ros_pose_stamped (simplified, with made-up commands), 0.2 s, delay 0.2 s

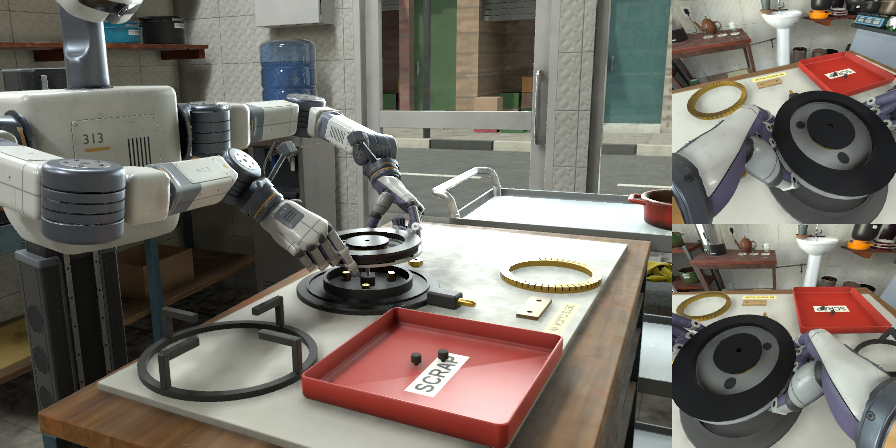R 435 205 78, 7 56 -82, 99 -13 0, 59, tips 9 -1 124, 11 102 124, 7 44 73, -10 40 65, -21 40 58. L 434 356 79, 7 -56 -82, -99 -14 1, 60, tips 9 2 124, 11 -103 123, 6 -44 72, -10 -40 64, -22 -39 58. Base. Camera 1190 -592 406, -67 71 -23, 73 68 -3
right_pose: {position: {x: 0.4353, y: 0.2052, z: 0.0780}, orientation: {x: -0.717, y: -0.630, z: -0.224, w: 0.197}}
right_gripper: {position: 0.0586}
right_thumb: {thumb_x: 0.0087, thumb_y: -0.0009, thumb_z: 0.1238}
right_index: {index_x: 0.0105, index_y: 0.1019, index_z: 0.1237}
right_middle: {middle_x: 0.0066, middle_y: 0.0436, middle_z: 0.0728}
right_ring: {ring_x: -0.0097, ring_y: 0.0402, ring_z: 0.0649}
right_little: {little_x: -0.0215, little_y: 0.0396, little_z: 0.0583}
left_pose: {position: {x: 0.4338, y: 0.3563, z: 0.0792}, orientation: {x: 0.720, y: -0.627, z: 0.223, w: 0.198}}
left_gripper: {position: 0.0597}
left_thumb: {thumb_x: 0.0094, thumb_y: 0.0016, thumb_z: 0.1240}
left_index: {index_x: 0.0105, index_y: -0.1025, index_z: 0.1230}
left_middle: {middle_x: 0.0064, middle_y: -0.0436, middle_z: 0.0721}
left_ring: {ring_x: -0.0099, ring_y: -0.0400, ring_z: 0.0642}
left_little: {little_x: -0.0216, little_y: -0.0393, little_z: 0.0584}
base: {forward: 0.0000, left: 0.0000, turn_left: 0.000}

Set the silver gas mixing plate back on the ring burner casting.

right_pose: {position: {x: 0.4317, y: 0.2106, z: 0.0663}, orientation: {x: -0.709, y: -0.638, z: -0.225, w: 0.199}}
right_gripper: {position: 0.0431}
right_thumb: {thumb_x: 0.0155, thumb_y: 0.0012, thumb_z: 0.1247}
right_index: {index_x: 0.0156, index_y: 0.0943, index_z: 0.1262}
right_middle: {middle_x: 0.0066, middle_y: 0.0435, middle_z: 0.0727}
right_ring: {ring_x: -0.0097, ring_y: 0.0402, ring_z: 0.0648}
right_little: {little_x: -0.0212, little_y: 0.0397, little_z: 0.0582}
left_pose: {position: {x: 0.4313, y: 0.3471, z: 0.0666}, orientation: {x: 0.711, y: -0.637, z: 0.223, w: 0.200}}
left_gripper: {position: 0.0447}
left_thumb: {thumb_x: 0.0152, thumb_y: -0.0003, thumb_z: 0.1248}
left_index: {index_x: 0.0149, index_y: -0.0940, index_z: 0.1257}
left_middle: {middle_x: 0.0064, middle_y: -0.0436, middle_z: 0.0720}
left_ring: {ring_x: -0.0100, ring_y: -0.0404, ring_z: 0.0646}
left_little: {little_x: -0.0213, little_y: -0.0393, little_z: 0.0584}
